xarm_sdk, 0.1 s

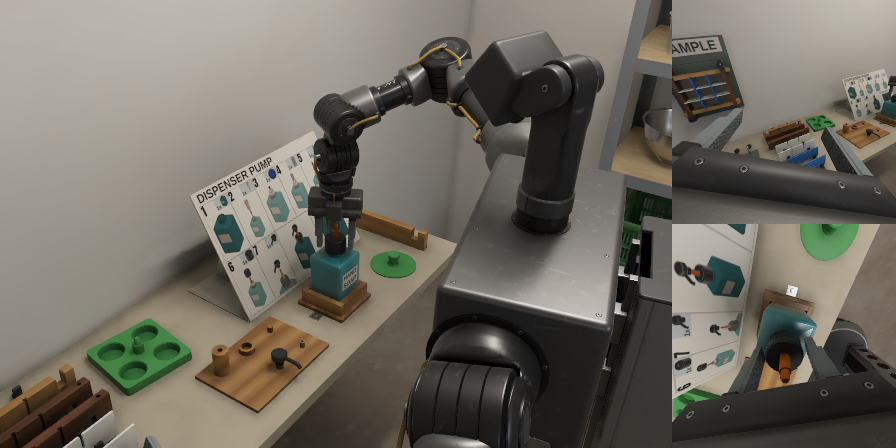R 480 -427 938, 0 0 -100, -96 -27 0, 56. L 423 391 1168, 83 -56 -7, -54 -76 -36, 110. Camera 14 769 1758, 31 -80 -52, -93 -37 1
right.set_servo_cartesian([480.5, -426.8, 938.5, 179.8, 0.3, -74.5])
right.set_gripper_position(432)
left.set_servo_cartesian([423.2, 390.7, 1167.7, -101.1, -68.7, -113.7])
left.set_gripper_position(850)

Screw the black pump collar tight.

right.set_servo_cartesian([480.5, -426.7, 939.4, 180.2, -0.1, -43.5])
left.set_servo_cartesian([423.1, 391.1, 1167.6, -101.1, -68.7, -113.7])
